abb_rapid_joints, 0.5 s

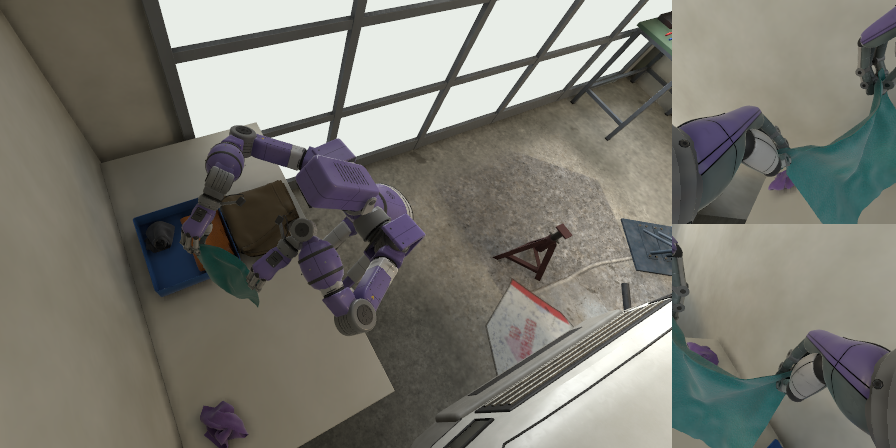R joints 127 53 -68 103 76 -58 30, 610 -135 363, 35 25 -90, 82 38 42, 0, tips 16 44 122, 22 55 125, 4 54 125, -13 51 122. L joints 134 27 -71 120 48 -111 89, 526 45 362, 43 1 -90, -88 -21 -42, 0, tips 16 -45 122, 21 -55 125, 4 -53 124, -13 -50 121. Torso joints 369. Base. Camera 690 395 1469, -39 -29 -87, -78 60 15
T_ROB_R: MoveAbsJ [127.1,53.1,-67.9,102.8,75.6,-58.2,30.3], vmax, fine, tool0;
T_ROB_R: g_MoveTo 0.0;
T_ROB_R: Set_thumb [15.8,44.0,122.0];
T_ROB_R: Set_index [21.9,54.9,124.9];
T_ROB_R: Set_middle [4.4,53.8,124.5];
T_ROB_R: Set_ring [-12.8,50.9,121.7];
T_ROB_L: MoveAbsJ [133.8,27.4,-70.9,120.0,47.7,-111.1,88.8], vmax, fine, tool0;
T_ROB_L: g_MoveTo 0.0;
T_ROB_L: Set_thumb [15.5,-45.4,121.9];
T_ROB_L: Set_index [20.9,-55.5,125.2];
T_ROB_L: Set_middle [3.9,-52.7,123.5];
T_ROB_L: Set_ring [-12.7,-50.4,121.4];
Set_torso [369.5];
Set_base [0.0,0.0,0.0];

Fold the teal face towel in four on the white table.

T_ROB_R: MoveAbsJ [127.1,53.2,-67.8,102.9,75.6,-58.2,30.4], vmax, fine, tool0;
T_ROB_R: Set_thumb [17.6,61.7,113.6];
T_ROB_R: Set_index [20.1,41.0,118.8];
T_ROB_R: Set_middle [4.1,49.8,122.6];
T_ROB_R: Set_ring [-12.8,50.8,121.7];
T_ROB_L: MoveAbsJ [133.9,27.3,-70.8,120.1,47.7,-111.2,88.9], vmax, fine, tool0;
T_ROB_L: Set_thumb [17.7,-62.9,113.8];
T_ROB_L: Set_index [19.9,-40.9,119.2];
T_ROB_L: Set_middle [4.3,-48.9,121.7];
T_ROB_L: Set_ring [-12.7,-50.3,121.4];
Set_base [-29.8,-36.9,9.7];
